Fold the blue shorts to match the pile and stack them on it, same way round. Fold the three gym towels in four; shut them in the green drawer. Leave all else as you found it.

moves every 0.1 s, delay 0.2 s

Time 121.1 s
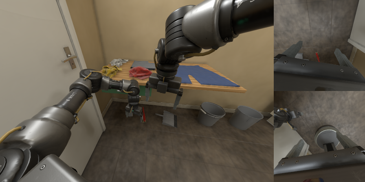C534 R522568328500600500590500457110e552483266 L491647371500600500410500543110e437554357 E525534

hold
R500499500 L500499500
R500496500e500496500 L500496500e500496500
R500491500e500491500 L500491500e500491500
R500487499e500486500 L500486500e500487500
R500483499e500483500 L500483499e500483500
R500479500e500480500 L500480499e500480500
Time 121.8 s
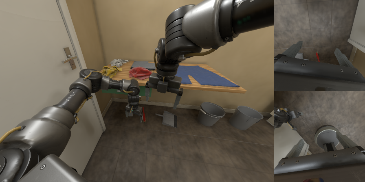C534 R522568328500600500590500457110e552483266 L491647371500600500410500543110e437554357 E525534

R500475500e500478499 L500476500e500477500
R500473500e499477498 L500473500e499475500
R500475500e499478498 L500475500e500477500
R500478500e500479499 L500477500e500479500
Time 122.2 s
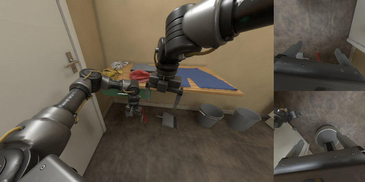C534 R522567328500600500590500457110e552482265 L491646372500600500410500543110e437552357 E525534

R500481500e500479501 L500480500e500480500
R500479500e500478500 L500479500e500478500
R500479499e500478500 L500479500e501479500
R500478499e501478500 L501478500e500478500
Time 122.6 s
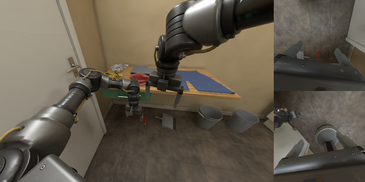C534 R522567328500600500590500457110e551482265 L491646371500600500410500543110e437553357 E525534

R500478500e501478500 L500477499e500478500
R500478500e500478500 L500478500e500478500
R500478500e500478500 L500478500e500478500
R500478500e500478500 L500479500e500479500
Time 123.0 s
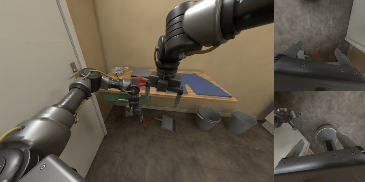C534 R522567328500600500590500457110e551482265 L491646371500600500410500543110e437553357 E525534

R500477500e500478500 L500477500e500478500
R500478500e500478500 L500478500e500478500
R500478500e500478500 L500477500e500477500
R500479499e500478500 L500479499e500478500
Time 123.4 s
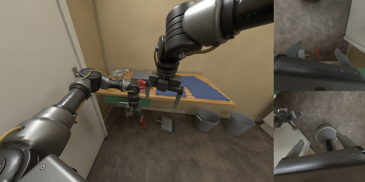C534 R522567328500600500590500457110e551481265 L491646372500600500410500543110e437552357 E525534

R500478499e500478500 L500478500e500478500
R501477500e500478500 L500477500e500478500
R501478500e500478500 L501478500e500479500
R500479500e500479500 L500480499e500479500
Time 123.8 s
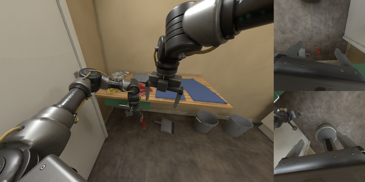C534 R522567328500600500590500457110e551481265 L491646372500600500410500543110e437552357 E525534

R500479500e500479500 L500480500e500479500
R500479500e500479501 L500478500e500479500
R500479499e500478500 L500478500e500479500
R500479499e500479500 L500479500e500479500
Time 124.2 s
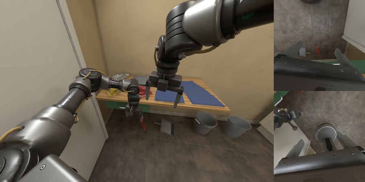C534 R522567328500600500590500457110e551482265 L491646371500600500410500543110e437553357 E525534

R500478500e500479500 L500479500e500478500
R500479500e500479500 L500479500e500478500
R500479500e500479500 L500479499e500479500
R500481500e500479501 L500480499e500480500
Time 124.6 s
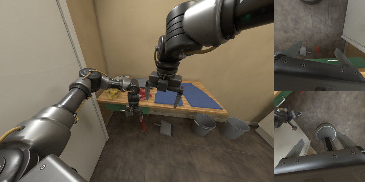C534 R522567328500600500590500457110e551482265 L491646372500600500410500543110e437553357 E525534

R500483500e501480502 L500483500e501482500
R500488499e501484502 L500488500e501486500
R500492500e501490501 L500493500e501491500
L500496500
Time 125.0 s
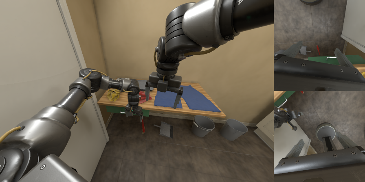C534 R522568328500600500590500457110e552482266 L491647372500600500410500543110e437554357 E525534

hold
hold
R504501498500503500500 L499498499500502500500
R508503497500506500497 L498497499500505500497
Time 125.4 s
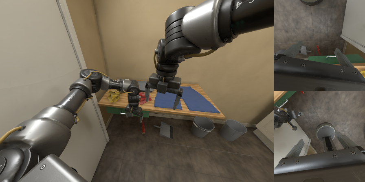C534 R522569328500600500590500457110e552483266 L491648371500600500410500543110e437554357 E525534

R512506496500509500500 L497496498500508500500
R516508495500512500500 L496495497500511500495
R520510493500515500500 L495495497500514500500
R522512492500518500495 L494494497500516500497
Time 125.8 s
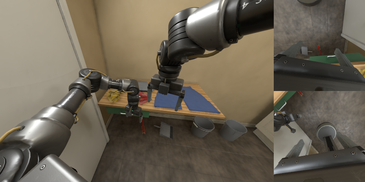C534 R525570328500600500587500450107e554483266 L490647371500600500413500549108e436554357 E525534

R523512492500519500500 L494493497500516500500
R524512492500519500500 L494493496500516500500
R524512492500518500500 L494493496500516500500
R524513493500518500495 L494493496500517500495
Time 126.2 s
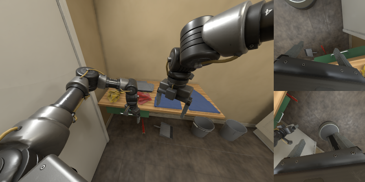C534 R535576324500600500570500429102e566484266 L488644370500600500427500568102e433551357 E525534

R524513493500518500500 L494493497500517500500
R523512492500519499500 L494494496500516500500
R523512492500519500500 L493494496500516501500
R523512492500518500495 L493493496500516501495e495491499
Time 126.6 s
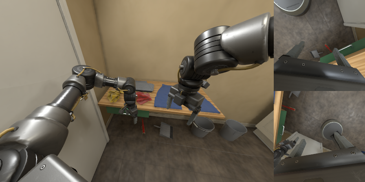C534 R543580322500600500552500415097e573485266 L485642368500600500443500582097e431549357 E525534

R524512492500518500500 L494493497500516500500e495489498
R524513492500518500500 L494493497500516500500
R523513492500518500500e523511499 L494494496500516500500
R523512493500519500495e527512501 L494493496500516500495
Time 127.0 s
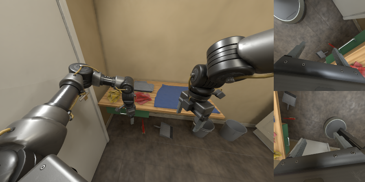C534 R553586318500600500527500404092e582487266 L483640367500600500463500593092e428546356 E525534

R523513493500519500500e526512500 L494494496500516500500
R524513493500518500500e522510498 L494493497500516500500
R524512492500518499500e521510497 L493493497500517500500
R523512492500518499495e523512497 L493493496500516500495
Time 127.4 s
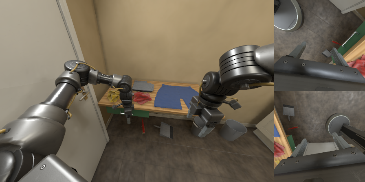C534 R564592315499600500497500400087e595493265 L480636365500600500489500599087e425542355 E525534

R522512492500519500500e524514496 L493494496500516500500
R523513492500519500500e525515495 L494494496500516500500
R522512490500518500500e523513494 L494495497500516501500
R520511488500518500496e521511493 L494495496500516501496
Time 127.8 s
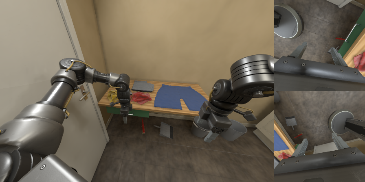C534 R572596312500600500474500403082e602497264 L477634364500600500510500600082e422540354 E525534

R519512486500518500500e523513492 L493496496500516500500
R518512486500518500497e524517492 L493497496500516500497
R518512486500519500500e523516491 L493497496500517500500
R519512486500519500500 L494497496500516500500
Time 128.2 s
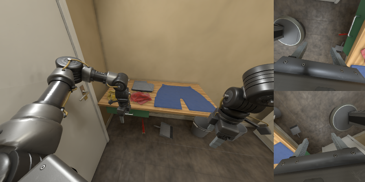C534 R582602307500600500447500415075e615504260 L474632363500600500535500594075e419538353 E525534

R519512486500518500500 L494496496500516500500
R519511486500518500495e518514489 L493496495500516500495
R519511486500519500500e518514488 L492496495499517500500
R518512486499519500500e517514488 L493497496499516500500
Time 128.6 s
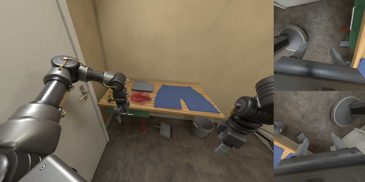C534 R588607302500600500429500430075e621508256 L472631361500600500554500584075e417537352 E525534

R519512486500518500500e518517487 L494497496500516500500
R519511486500518500495e520520486 L494497496500516500495
R519511486500518499500e518518486 L493496496500516500500
R519512486500518500500e514514486 L493496496500516500500
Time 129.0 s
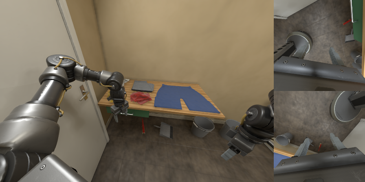C534 R597612295500600500411500454065e631516249 L469629359500600500574500567065e413536351 E525534

R518512486500518500500 L493497496500517500500
R518511487500519500495 L493497496500516500495
R519512487500519500500 L493497496500516500500
R520512486500519500500 L493496496500516500500
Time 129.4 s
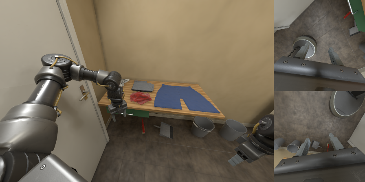C534 R605617290500600500402500479060e637522243 L466628358500600500588500548060e410535350 E525534

R519512485500518499500 L494497495500517501500
R518511486500518499496 L494497495500516501496
R516510488500516500500 L494497496500514500500
R515509490500514500500 L494497497500512500500
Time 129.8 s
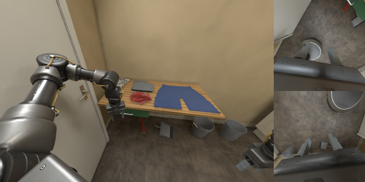C534 R612621284500600500400500503060e641525237 L463627356500600500596500529060e408534349 E525534

R511507492500511500500 L495498498500510500500
R508505494500508500500 L497499499500507500500
hold
L500500500500501500500
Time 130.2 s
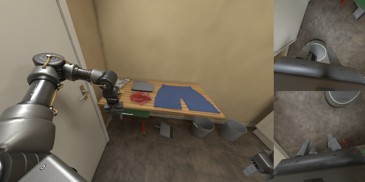C534 R618625280500600500403500523056e644529232 L461626355500600500599500511056e406534348 E525534

R500500500
hold
hold
L500499499 B502500500
B506500499
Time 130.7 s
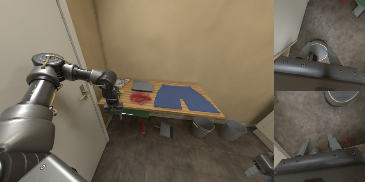C534 R619626279500600500404500526056e645530230 L461626355500600500600500508056e405534348 E525534

B513500498
B521500497
B528500496
B535500495
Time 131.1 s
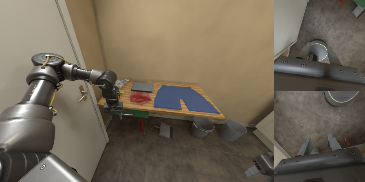C534 R619625280500600500404500526056e645530231 L461625355500600500600500508056e406534349 E525534

B540500494
B546500493
B552499492
B557499491
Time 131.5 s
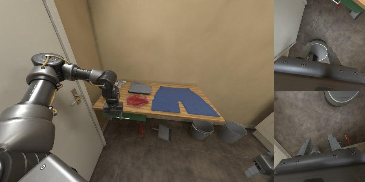C534 R619626279500600500404500526056e645530230 L461626354500600500600500508056e405534348 E525534

B561499492
B565500493
L500501501 B568500492
B571499490
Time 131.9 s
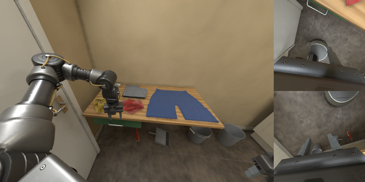C534 R619626279500600500403500526056e645530231 L461625355500600500600500508056e405534348 E525534

B573499488
B572499490
B573499491
B572499490
